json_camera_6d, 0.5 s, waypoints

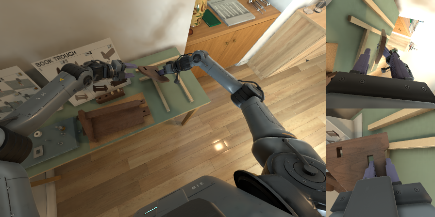R -22 -243 752, -73 5 68, 65 -27 71, 28. L -175 -220 632, 64 -26 73, 43 -66 -62, 50. Base. Camera 704, 0 -36 -93
{"right": {"position": [-0.022, -0.243, 0.752], "rotation": [-0.224, -0.960, -0.165, 0.645, -0.273, 0.713], "gripper": 0.028}, "left": {"position": [-0.175, -0.220, 0.632], "rotation": [-0.639, -0.706, 0.305, 0.432, -0.657, -0.617], "gripper": 0.050}, "base": [0.000, 0.000, 0.000]}

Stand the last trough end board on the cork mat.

{"right": {"position": [-0.022, -0.243, 0.751], "rotation": [-0.223, -0.961, -0.165, 0.644, -0.272, 0.715], "gripper": 0.000}, "left": {"position": [-0.173, -0.223, 0.636], "rotation": [-0.615, -0.736, 0.283, 0.453, -0.624, -0.637], "gripper": 0.050}, "base": [0.000, 0.000, 0.000]}
